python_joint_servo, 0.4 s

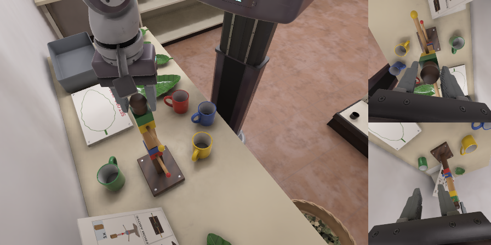R joints 33 27 28 130 -73 -46 -6, 367 -206 368, 50 50 -71, -70 71 1, 35. L joints -13 37 19 81 0 41 -123, 508 84 378, 1 0 -100, 69 -72 1, 47. Torso joints 992. Base. Camera 644 333 694, -42 -38 -82, -65 76 -2
right.servo_j([0.584, 0.474, 0.485, 2.275, -1.282, -0.807, -0.109])
right.gripper.move(0.035)
left.servo_j([-0.232, 0.653, 0.334, 1.419, -0.005, 0.721, -2.144])
left.gripper.move(0.047)
torso.move(0.992)
base.move(0.000, 0.000, 0.000)

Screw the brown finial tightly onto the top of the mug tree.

left.servo_j([-0.234, 0.652, 0.339, 1.413, -0.013, 0.726, -1.244])
